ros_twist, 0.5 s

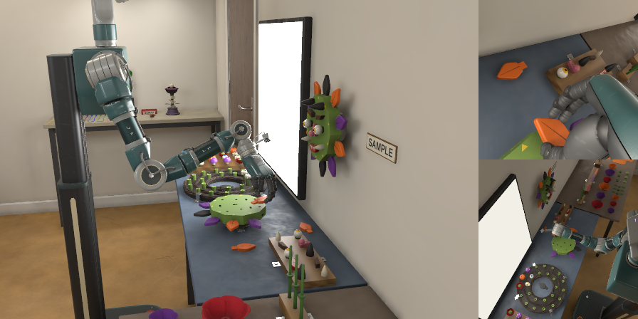R 535 -279 104, 0 -1 -100, 46 -89 0, 31, tips 15 22 124, 24 66 125, 6 69 126, -10 43 55, -22 42 51. Base. Camera 217 -1596 626, 17 94 -28, 98 -18 -1

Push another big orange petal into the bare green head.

twist: {linear: {x: 0.051, y: 0.203, z: -0.024}, angular: {x: 0.00, y: 0.01, z: 0.26}}
gripper: {position: 0.016}
thumb: {thumb_x: 0.000, thumb_y: 0.000, thumb_z: 0.000}
index: {index_x: 0.000, index_y: 0.000, index_z: 0.000}
middle: {middle_x: 0.000, middle_y: 0.000, middle_z: 0.000}
ring: {ring_x: 0.000, ring_y: 0.000, ring_z: 0.000}
little: {little_x: 0.000, little_y: 0.000, little_z: 0.000}
cmd_vel: {linear: {x: 0.000, y: 0.000}, angular: {z: 0.000}}
